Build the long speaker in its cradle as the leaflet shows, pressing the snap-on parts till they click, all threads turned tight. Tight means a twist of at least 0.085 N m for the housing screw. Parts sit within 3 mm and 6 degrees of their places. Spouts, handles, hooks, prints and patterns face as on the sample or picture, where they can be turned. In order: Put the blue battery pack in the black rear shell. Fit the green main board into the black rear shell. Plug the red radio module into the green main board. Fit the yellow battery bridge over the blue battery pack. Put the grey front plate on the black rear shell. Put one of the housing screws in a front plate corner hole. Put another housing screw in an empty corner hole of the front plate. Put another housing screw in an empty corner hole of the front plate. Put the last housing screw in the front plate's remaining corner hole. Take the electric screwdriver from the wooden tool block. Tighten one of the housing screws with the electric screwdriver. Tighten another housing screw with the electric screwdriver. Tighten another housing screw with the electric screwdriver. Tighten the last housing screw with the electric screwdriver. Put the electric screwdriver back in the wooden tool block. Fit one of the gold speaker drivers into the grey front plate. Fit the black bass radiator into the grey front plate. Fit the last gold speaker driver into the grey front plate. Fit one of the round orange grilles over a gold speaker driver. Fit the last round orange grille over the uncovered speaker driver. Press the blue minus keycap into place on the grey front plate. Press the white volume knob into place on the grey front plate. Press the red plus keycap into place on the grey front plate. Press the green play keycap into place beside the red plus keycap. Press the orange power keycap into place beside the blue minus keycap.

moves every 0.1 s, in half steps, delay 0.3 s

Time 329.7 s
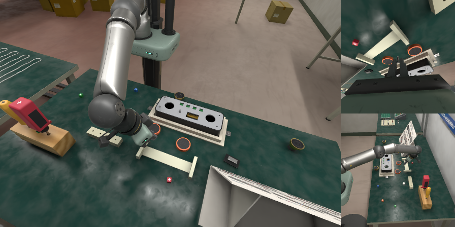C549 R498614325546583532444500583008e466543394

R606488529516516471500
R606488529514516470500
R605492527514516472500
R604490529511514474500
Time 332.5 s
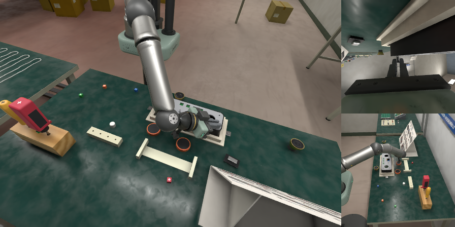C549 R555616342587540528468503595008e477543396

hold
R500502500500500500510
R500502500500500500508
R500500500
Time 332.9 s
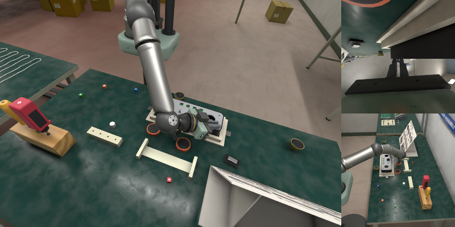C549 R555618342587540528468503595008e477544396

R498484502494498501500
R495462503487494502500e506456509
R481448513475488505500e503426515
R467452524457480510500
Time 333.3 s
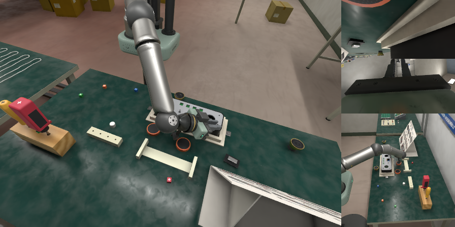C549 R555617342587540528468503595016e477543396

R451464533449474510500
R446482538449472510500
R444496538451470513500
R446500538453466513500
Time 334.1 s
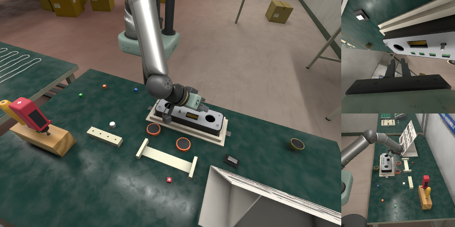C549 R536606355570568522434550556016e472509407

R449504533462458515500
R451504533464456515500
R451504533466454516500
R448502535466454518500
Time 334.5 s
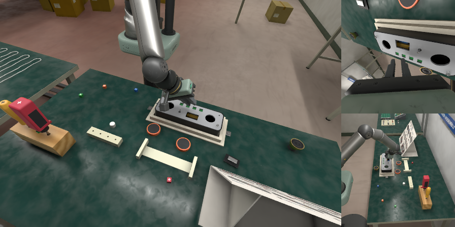C549 R526607361558579518419555520016e470498414

R448502535468452518500
R448502535472450519500
R447504532476450520500
R446506534478450520500
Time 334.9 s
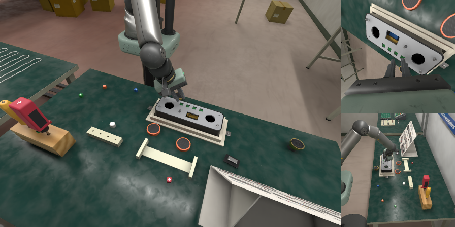C549 R515608369542590513413544477016e469490422

R446512536478448520500
R446518536480448520500
R449532533484448521500
R456546528488448522500
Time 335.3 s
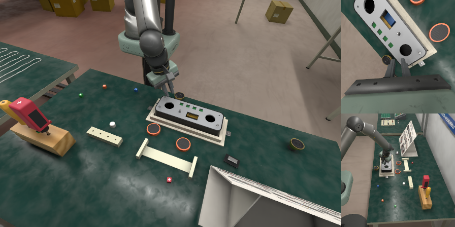C549 R503609376525597508425524438016e469484428

R470556519489454522500
R482558509492460519500e547526481
R491544502496476511500
R498526500
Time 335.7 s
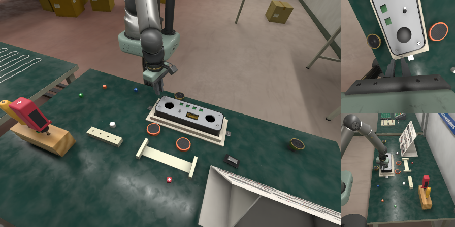C549 R492617383507600502453506412016e473484428

R500510500
hold
R500500500500500500500
hold
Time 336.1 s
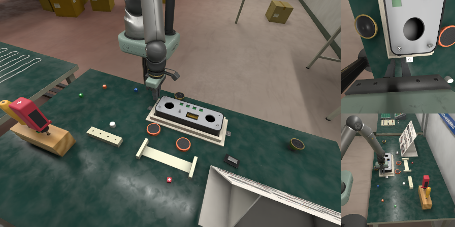C549 R491625383500600500466500406016e477488426

hold
R500500500500500500514
hold
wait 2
R500506500
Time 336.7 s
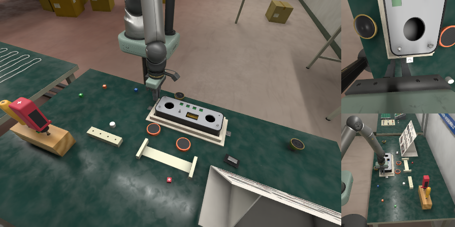C549 R491625383500600500467500406030e477488426

R500518500
R500526498
R502526498
R502522498
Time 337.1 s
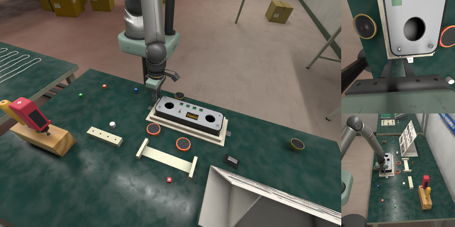C549 R491627383500600500467500406030e478489424

R502518500
R502514498
hold
hold
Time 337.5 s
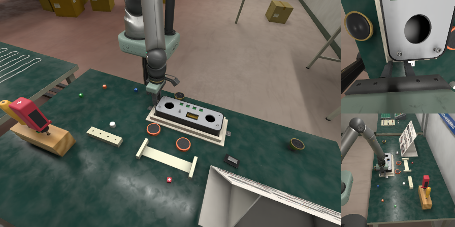C549 R491632383500600500466500406030e479492421

hold
R500502500500500500496
hold
R500500500500500500496
hold
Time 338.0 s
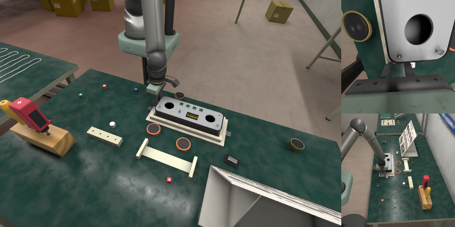C549 R491633383500600500467500406026e479493421

R500500500500500500496
hold
R500500500500500500496
hold
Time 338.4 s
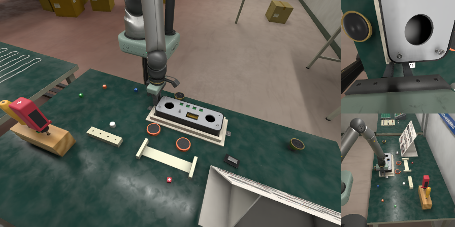C549 R491633383500600500467500406020e479493421

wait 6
R500498500
R500492502
R498486502
R496482501
R494478501
R495478503
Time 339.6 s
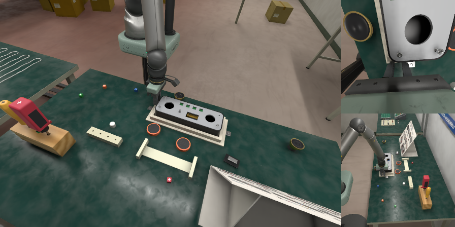C549 R491631383500600500467500406020e479492422

R496482501
hold
hold
hold
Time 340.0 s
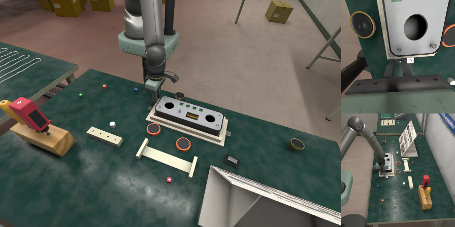C549 R490627383500600500467500406020e477489425

hold
R498498502
R489484502500502500500
R477472502500504500500
R446476504500508500500
R417490506500514500500
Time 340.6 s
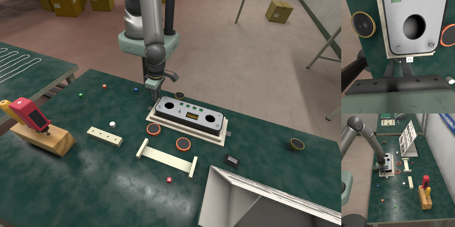C549 R490626383500600500466500406020e476487426

R405512506500518500500
R413532507500518500500
R442548505500514500500
R473550503500508500500
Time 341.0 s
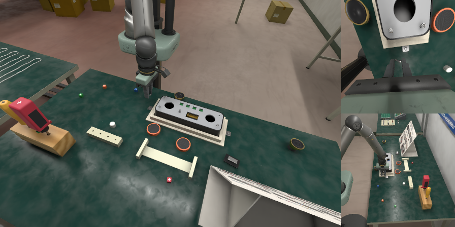C549 R476622384500600500459500409020e467485427

R492540500
R498524500
R500512500
R500506500
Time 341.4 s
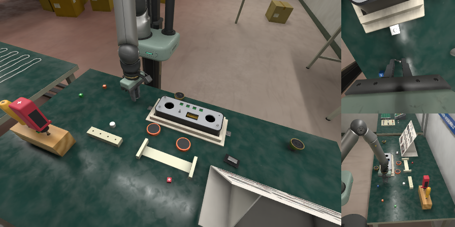C549 R465632385500600500451500413020e462491420

R500504500
hold
hold
R500502500500500500510
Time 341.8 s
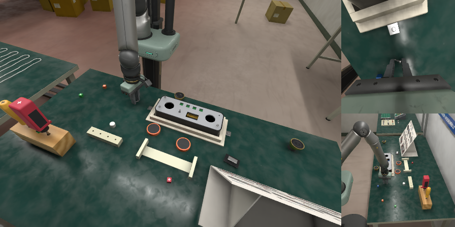C549 R465635385500600500451500413020e463492418

R500502500500500500508
hold
hold
R502500500
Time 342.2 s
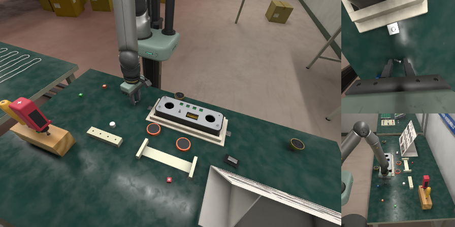C549 R465635385500600500451500413030e463492418

R502486500500496500500
R500472500500488500500
R500470502500468500500
R500478500500450500500
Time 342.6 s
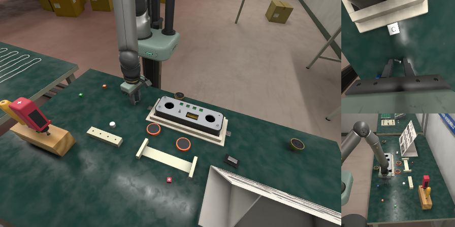C549 R465634385500600500452500412028e463491419

R500484500500442500500
R500486500500440500500
R502486500500440500500e486492509
R502486500500440500500
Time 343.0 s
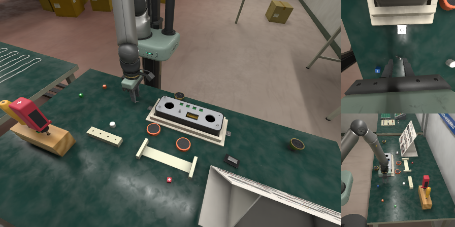C549 R465628385500600500483500401028e459488423

R504486501500440500500
R502486500500442500500
R505490503500442500500
R509494504500442500500
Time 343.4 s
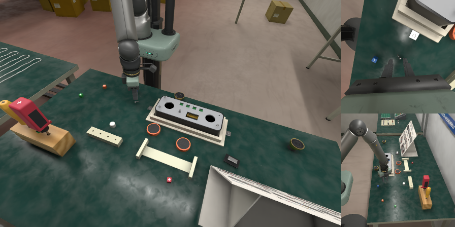C549 R466625385500600500529500404028e455486424

R509502504500448500500
R507508504500460500500
R506512501500476500500
R502514500
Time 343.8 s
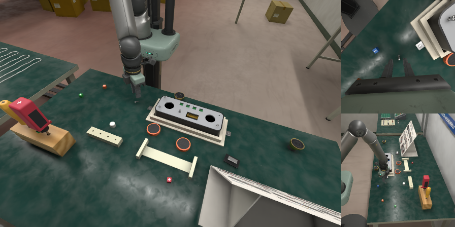C549 R467624386500600500566500425028e451485425

R500510500
hold
hold
hold
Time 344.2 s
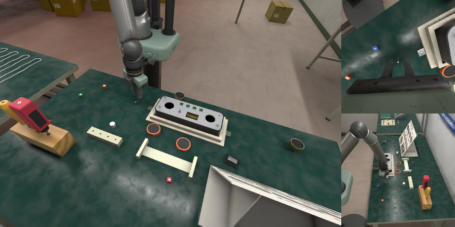C549 R468627386500600500574500433028e451487423

hold
R493510495508510491494
R486520487515520485500
R483528484516522483500
R488530487513518484500
R491526492508510489500
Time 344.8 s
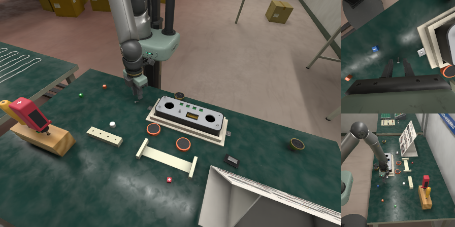C549 R467628385504600504570500429022e444491421

R496520497
R500510502
R500504500
hold
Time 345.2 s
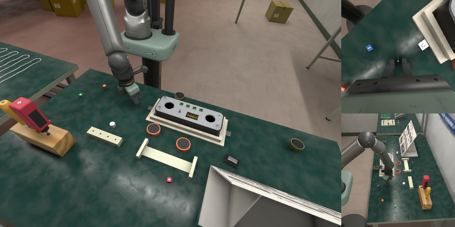C549 R465634383514598511562500422022e435498416

hold
R500502500500500500478
hold
hold
hold
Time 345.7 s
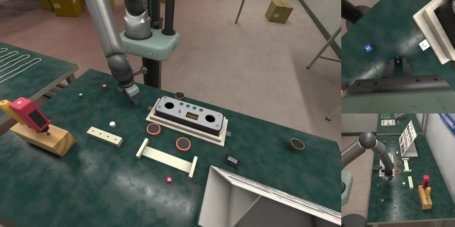C549 R465634383514598511562500422010e435498416

R500490500498500502500
R498468500495500505500
R503440496492498511500
R514416493486496518500
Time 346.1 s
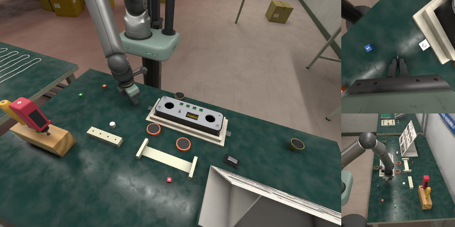C549 R465634383514599511562500422008e436497417

R533412486481494525500
R559426481478494528500
R576452474478494528500
R587476472476494528500
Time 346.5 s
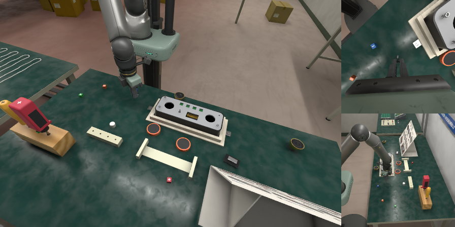C549 R468618381501600500564499423008e448484428

R591492471474494529500
R598496470473492531500
R600496471471492531500
R598496470469492531500
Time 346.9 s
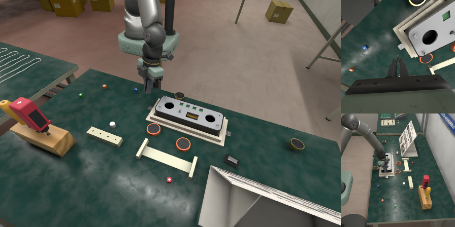C549 R486611376481596482568500426008e474481434

R600494471468492530500
R602494469468492530500
R602494469468492530500
R600494471470494529500
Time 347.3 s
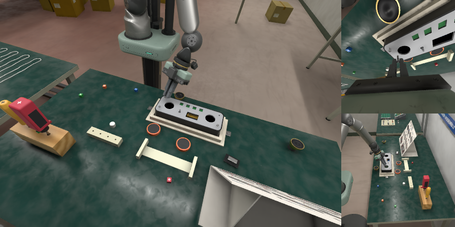C549 R508610369461583460572500431008e501488438

R599494473470494527500
R601492473470492527500
R603494473471492525500
R603498473471494523500
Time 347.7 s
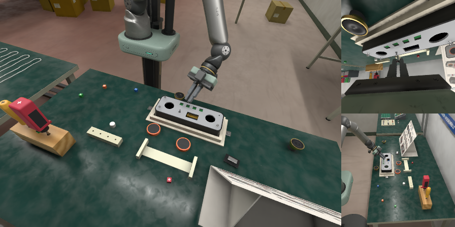C549 R530608363448561441575500434008e521504443

R593506475474494519500
R578518479480494517500
R552526486486496511500
R524526492
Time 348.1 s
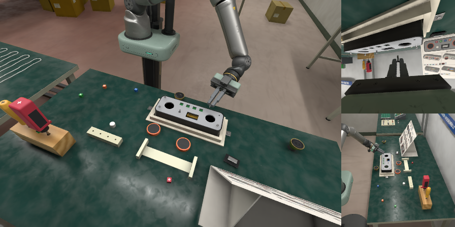C549 R552608358442538428578500438008e536525446

R507518497498498502500
hold
hold
R498500500
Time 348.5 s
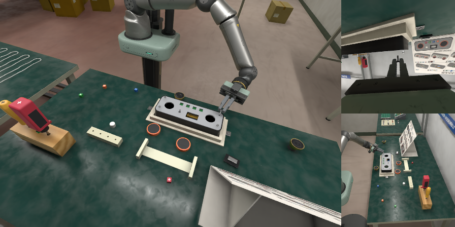C549 R559612356442529424579500439008e540538446

hold
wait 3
R502502500502500500500
R504506503507500505500
R504510503511500508500
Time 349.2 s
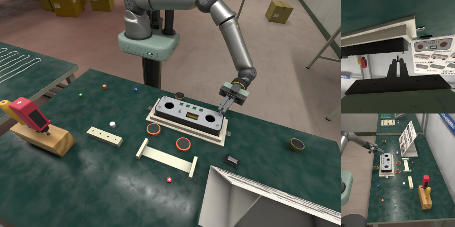C549 R559613356442530424580500439008e540538446

R502510502
R500506500
R498506500
R498506498
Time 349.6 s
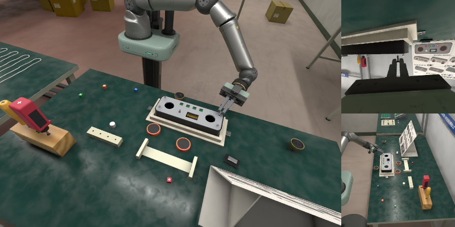C549 R560614356441531426579506439008e540540445

R498506498
R500508500
R500510500
R500510500
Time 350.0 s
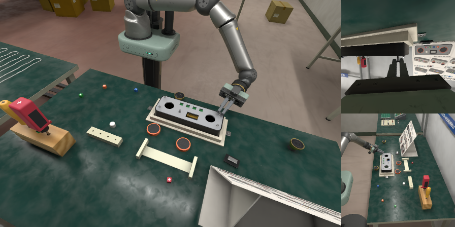C549 R559616356441531426579506440008e540540444

R500508500
hold
hold
R500506500
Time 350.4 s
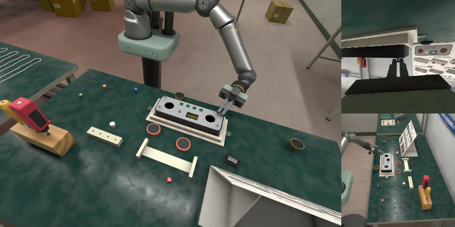C549 R559617356441530425579506439008e540542444

R500500500
R500498502
hold
hold
R500506500
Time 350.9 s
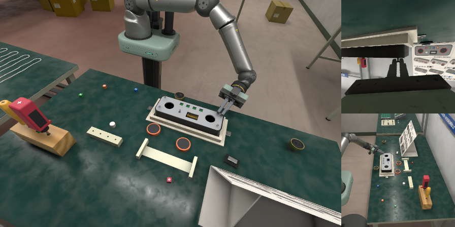C549 R559616356441531426579506440008e540541444

R500508500
R500508500
hold
R500500500500500500500
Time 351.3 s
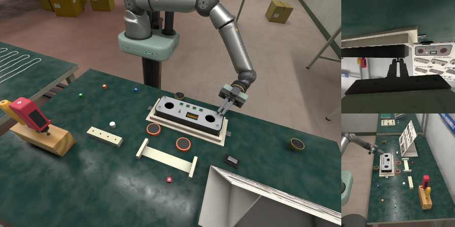C549 R559617356441531425579506439008e540542444

hold
hold
hold
R500502500502500500500
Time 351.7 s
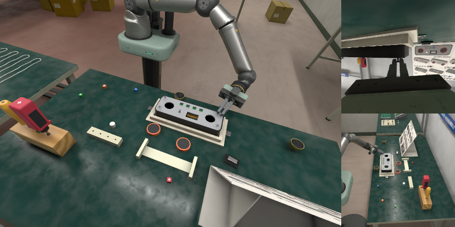C549 R559617356441530425579506439008e540542445

hold
hold
R500500500
R500498500
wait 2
R502504500
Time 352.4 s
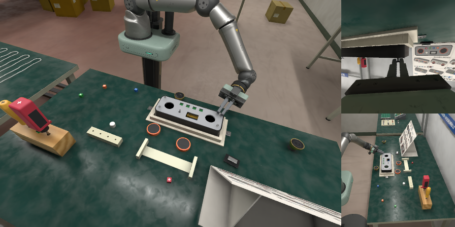C549 R559616356441531426579507440008e540541444

R502508500
R500508500
hold
hold
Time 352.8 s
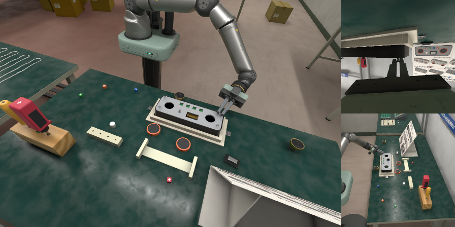C549 R560617356441531426579507439008e540542444

R500502500500500498540
R500502500500500498540
R500502500502500500540
R500504500502500500523
hold
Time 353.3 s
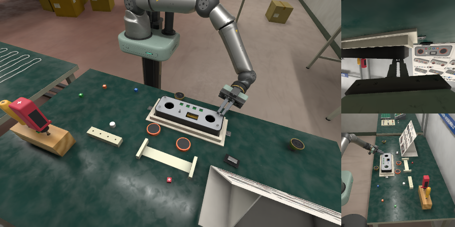C549 R560617356441531426579506440026e540542444

hold
R500490500
R500468500500500498500
R490444498499502494500
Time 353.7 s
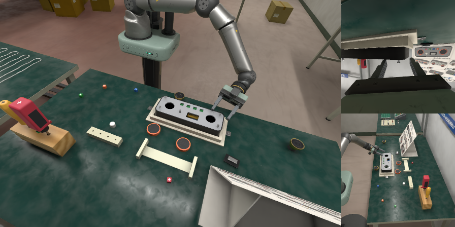C549 R559618356441532426579507440064e540542444

R471426494501504486500
R449422488504506478500
R424438483505508474500
R406460479505510474500
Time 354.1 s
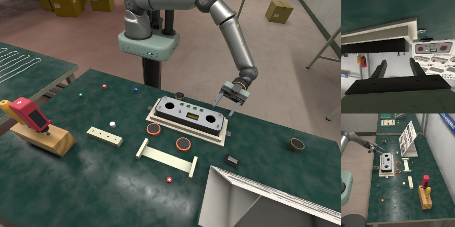C549 R558609356441533426579504439064e537530445

R398474480505510474500
R398480480505510473500
R396482477506512471500
R396484477506514471500
